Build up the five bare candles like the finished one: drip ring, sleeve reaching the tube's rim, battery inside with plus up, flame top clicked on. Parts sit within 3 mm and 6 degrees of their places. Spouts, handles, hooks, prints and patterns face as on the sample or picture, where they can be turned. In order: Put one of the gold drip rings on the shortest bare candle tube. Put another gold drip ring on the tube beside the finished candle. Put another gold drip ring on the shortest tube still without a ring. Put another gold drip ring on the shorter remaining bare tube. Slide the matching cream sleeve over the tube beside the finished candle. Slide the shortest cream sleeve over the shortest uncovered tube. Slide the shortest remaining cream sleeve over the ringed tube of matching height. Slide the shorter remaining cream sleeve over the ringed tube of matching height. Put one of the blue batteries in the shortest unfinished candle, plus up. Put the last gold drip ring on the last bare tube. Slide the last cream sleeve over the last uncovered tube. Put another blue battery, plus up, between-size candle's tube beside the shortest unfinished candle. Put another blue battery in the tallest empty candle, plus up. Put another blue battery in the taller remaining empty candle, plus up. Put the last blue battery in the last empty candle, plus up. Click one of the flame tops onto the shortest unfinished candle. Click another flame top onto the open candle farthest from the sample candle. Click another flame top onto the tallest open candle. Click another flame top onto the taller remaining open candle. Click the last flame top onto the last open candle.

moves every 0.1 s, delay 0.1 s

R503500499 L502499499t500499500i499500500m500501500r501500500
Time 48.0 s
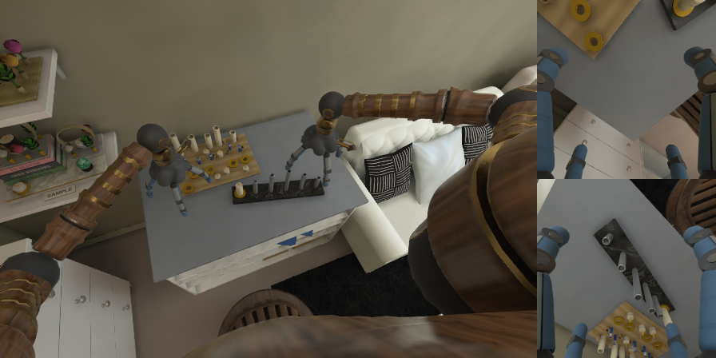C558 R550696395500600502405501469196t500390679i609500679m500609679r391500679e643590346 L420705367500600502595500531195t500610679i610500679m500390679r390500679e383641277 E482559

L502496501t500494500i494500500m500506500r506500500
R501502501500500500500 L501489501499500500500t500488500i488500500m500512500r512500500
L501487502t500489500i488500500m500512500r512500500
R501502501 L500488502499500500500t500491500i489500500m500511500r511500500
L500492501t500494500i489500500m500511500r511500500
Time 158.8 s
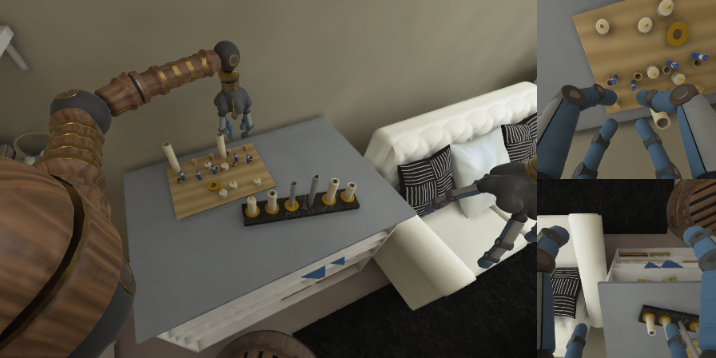C550 R627633327501600501407501538196t500390679i609500679m500609679r391500679e667552230 L463653441501600499442500418045t500533679i532500679m500468679r468500679e393581363 E522550

L463508520
L471509516
L482509510e504501502
L491508504
L497504500
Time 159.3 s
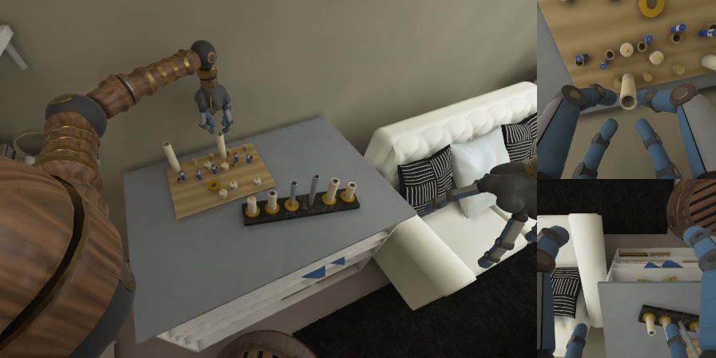C550 R627633327501600501407501538196t500390679i609500679m500609679r391500679e667552230 L445658451501600499442500418046t500533679i532500679m500468679r468500679e391583361 E522550

hold
hold
hold
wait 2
L501499498
L502499498
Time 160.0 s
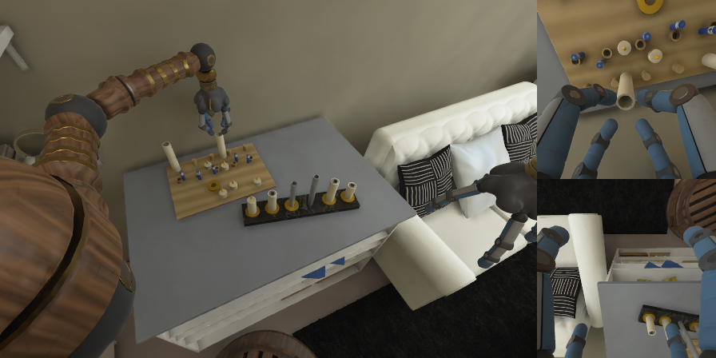C550 R627633327501600501407501538196t500390679i609500679m500609679r391500679e667552230 L444659452500600500442500418046t500533679i532500679m500468679r468500679e390583361 E522550

hold
hold
hold
L500509499
L500521499
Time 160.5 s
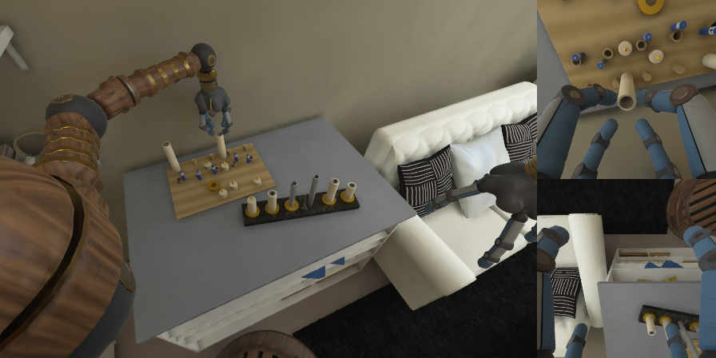C550 R627633327501600501407501538196t500390679i609500679m500609679r391500679e667552230 L445660452500600500442500418045t500533679i532500679m500468679r468500679e391583361 E522550

L500532499
L500537499e509517501
L500535498
L500528498t500497500i497500500m500503500r503500500
L499519498t500494500i495500500m500505500r505500500
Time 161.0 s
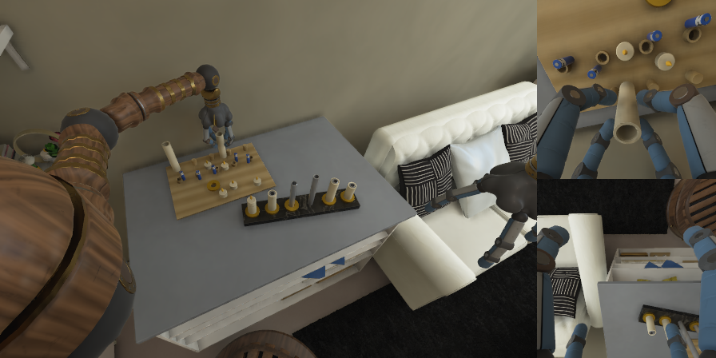C550 R627633327501600501407501538196t500390679i609500679m500609679r391500679e667552230 L445678451500600499442500418045t500533679i532500679m500468679r468500679e393592361 E522550

L499511499i494500500
L500505499t500494500i494500500m500505500r505500500
Lt500494500i494500500m500505500r505500500
Lt500494500i494500500m500505500r505500500
Lt500494500i494500500m500505500r505500500
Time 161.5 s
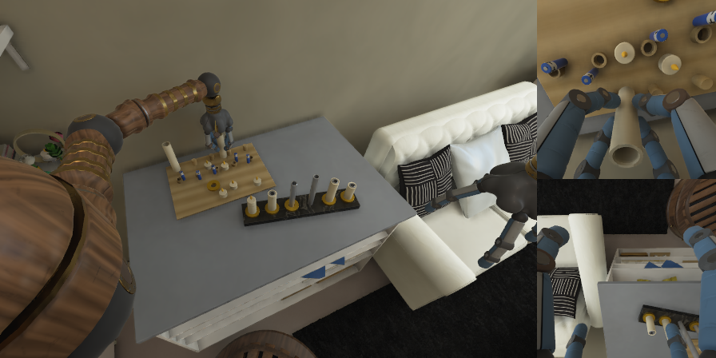C550 R627633327501600501407501538196t500390679i609500679m500609679r391500679e667552230 L445683451500600500442500418029t500523679i524500680m500475679r475500679e394595361 E522550

Lt500498499i498500499m500501499r501500499
Lt500494497i492500496m500508496r508500496
Lt500490494i486500492m501515492r514500492
Lt500487493i481500489m501519490r518500490
L500497499
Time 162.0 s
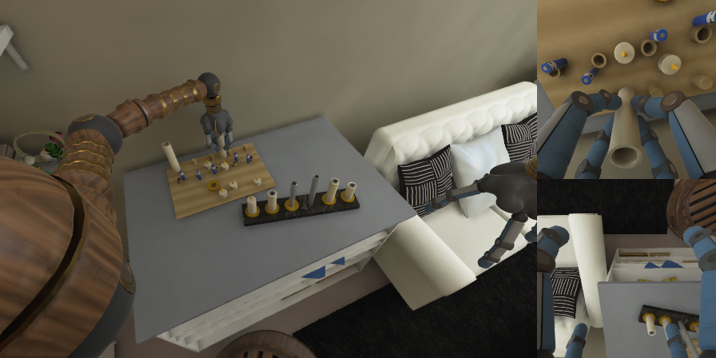C550 R627633327501600501407501538196t500390679i609500679m500609679r391500679e667552230 L445683451500600500442500418025t500521679i522500679m500476679r477500678e394595361 E522550

L500490499r517500491
L500480498i483501491
L504469494e497486502
L511461489e495480502
L520462480
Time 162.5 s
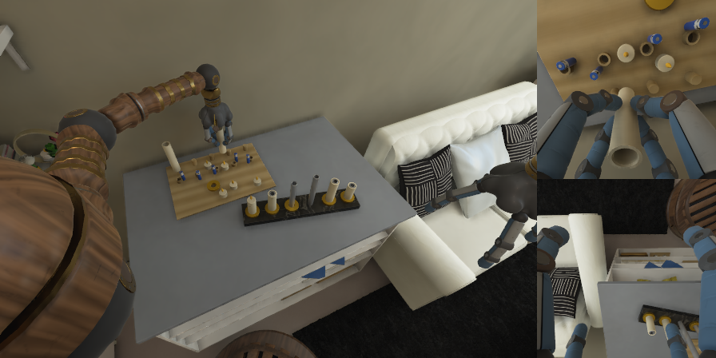C550 R627633327501600501407501538196t500390679i609500679m500609679r391500679e667552230 L447670449500600500442500418025t500521679i522500679m500476679r477500678e391589360 E522550

L528470471
L534476467
L536481465e502494502
L536484464e505495504
L536485463e507497505
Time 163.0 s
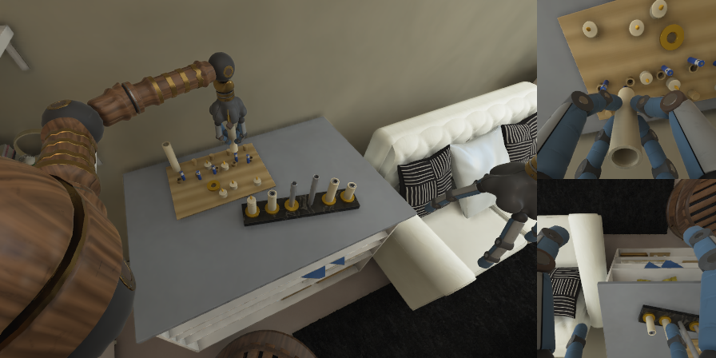C550 R627633327501600501407501538196t500390679i609500679m500609679r391500679e667552230 L465658432500600501442501418025t500521679i522500679m500476679r477500678e388585360 E522550

L537485463e509497506
L537484464e511496507
L537485464
L537485464
L537485464499500500500e520497511
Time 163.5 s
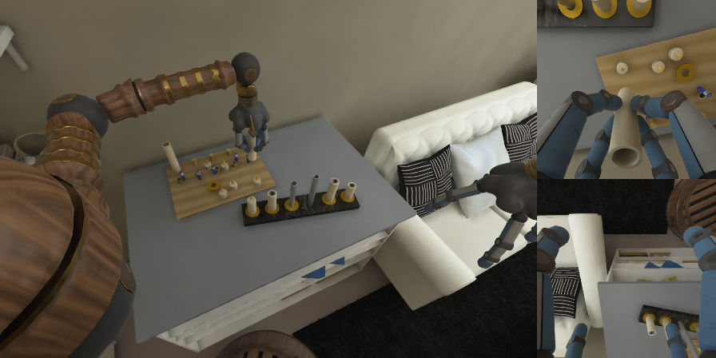C550 R627633327501600501407501538196t500390679i609500679m500609679r391500679e667552230 L485649412500600501442501418025t500521679i522500679m500476679r477500678e393583363 E522550

L536485464e520495511
L536485464e522496511
L535485464e524497511
L536486464e528497512
L535488464e530496512
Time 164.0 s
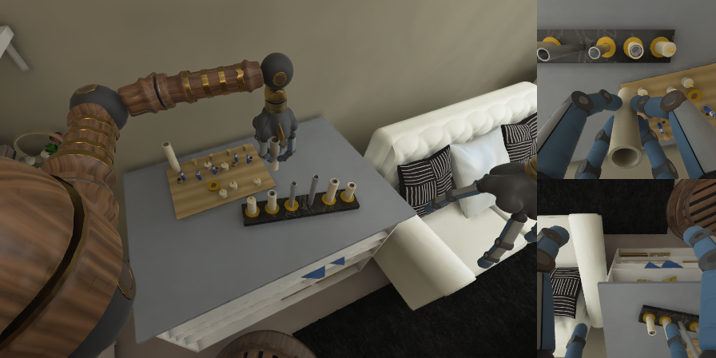C550 R627633327501600501407501538196t500390679i609500679m500609679r391500679e667552231 L504642394500600501442500418025t500521679i522500679m500476679r477500678e401581367 E522550

L531492468e528498510
L526496473e525500508
L517502482r516499492e518503505
L508505490e510506502
L502504495
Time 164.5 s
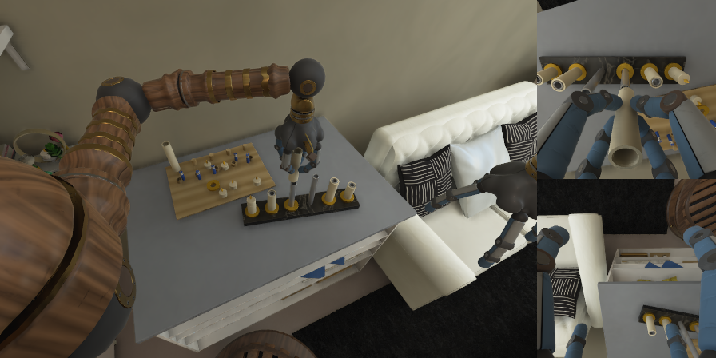C550 R626633327501600501407501538196t500390679i609500679m500609679r391500679e667551231 L518641380499600500442500418025t500521679i522500679m500476679r477500678e415580372 E522550

hold
hold
hold
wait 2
L498499500
hold
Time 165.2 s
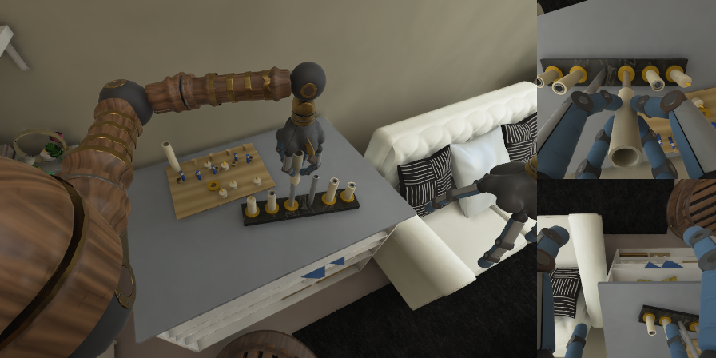C550 R626633327501600501407501538196t500390679i609500679m500609679r391500679e667552230 L518641379500600500442500418025t500521679i522500679m500476679r477500678e415581372 E522550

L498500500
hold
hold
hold
L499503499
L499508499
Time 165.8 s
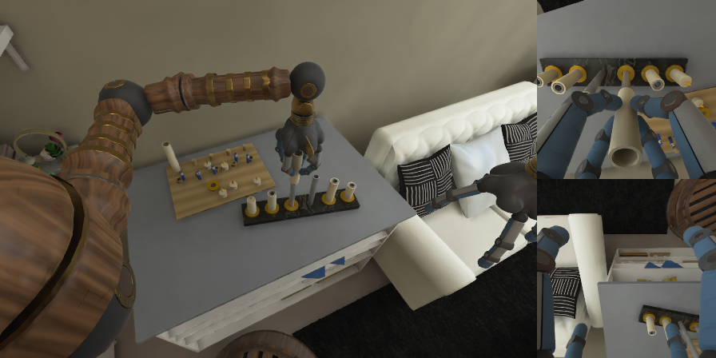C550 R626633327501600501407501538196t500390679i609500679m500609679r391500679e667552230 L518642380500600500442500418025t500521679i522500679m500476679r477500678e414581372 E522550

L499510499
L499509499
L499513499
L498520500
L498529500e500515497
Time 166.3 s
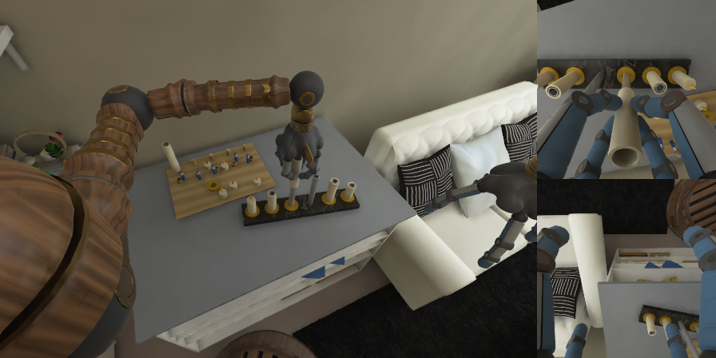C550 R626633327501600501407501538196t500390679i609500679m500609679r391500679e667552230 L518647380500600500442500418025t500521679i522500679m500476679r477500678e414585372 E522550

L499537499e500519496
L499541499e501520496
L499540500
L499533499
L499526499t500491495i487501493m501514493r512499494
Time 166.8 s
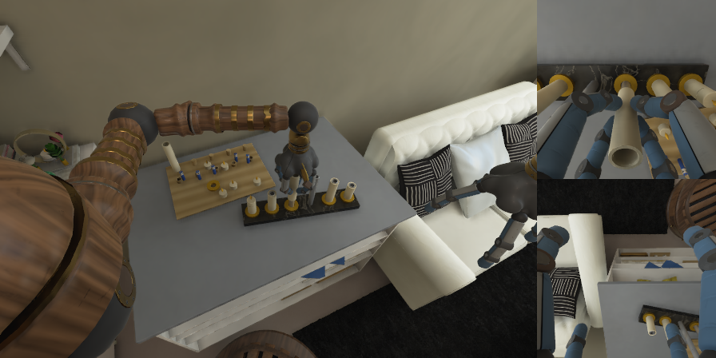C550 R626633327501600501407501538196t500390679i609500679m500609679r391500679e667552230 L518670380499600500442499418025t500521679i522500679m500476679r477500678e414597369 E522550

L499518499t500497498i496500498m500505498r504500498
L499510499t500501500i501500500m500499500r499500500
L498504499t500501500i501500500r499500500
Lt500502500i501500500m500498500r498500500
Lt500502500i502500500m500498500r498500500
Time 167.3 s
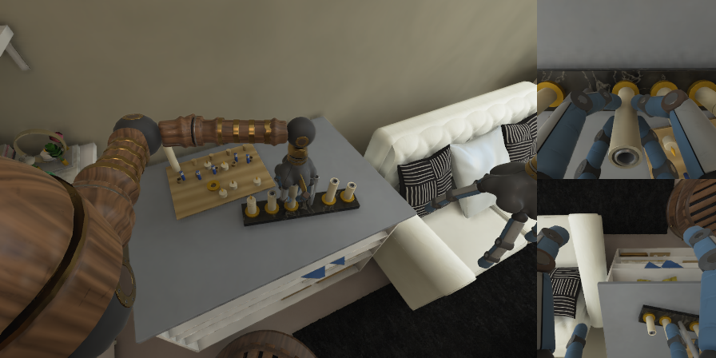C550 R626633327501600501407501538196t500390679i609500679m500609679r391500679e667552230 L518677380500600500442500418029t500523679i524500679m500475679r475500679e414600368 E522550

Lt500507500i506500500m500494500r494500500
Lt500507500i507500500m500494500r494500500
L499496499t500504500i504500500m500497500r497500500
L499487499t500504500i505500500m500497500r496500500
L499475499r498500500e502485505
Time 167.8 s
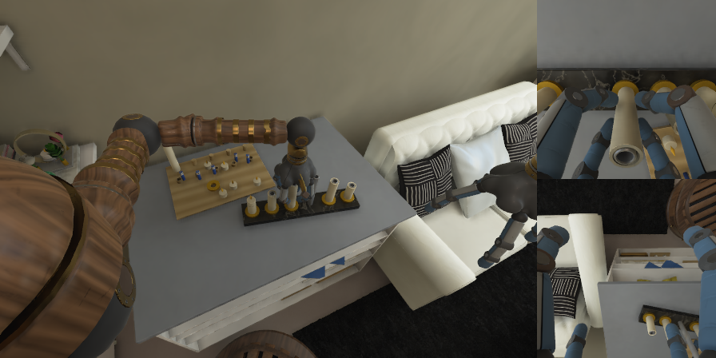C550 R627633327501600501407501538196t500390679i609500679m500609679r391500679e667552230 L518677380500600500442500418042t500530679i530500679m500469679r470500679e414600368 E522550

L499462499e502477507
L496455502i501500500
L487458506500499500500
L475469512500498500500t500495500i495500500m500505500r504500500
L463486520499497500500e472491492
